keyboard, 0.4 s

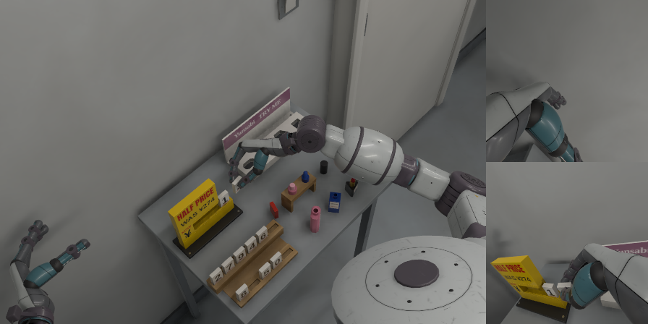R -115 1239 848, -53 64 -56, -74 -1 68, 6, tips 21 44 153, 31 70 155, 6 72 154. L -482 972 536, 46 0 89, 86 -22 -45, 119, tips 21 13 152, 30 -130 154, 6 -130 154. Camera 1346, -7 80 59, 100 8 0

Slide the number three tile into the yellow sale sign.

R> a2 r1 w1 i1 e3 x6
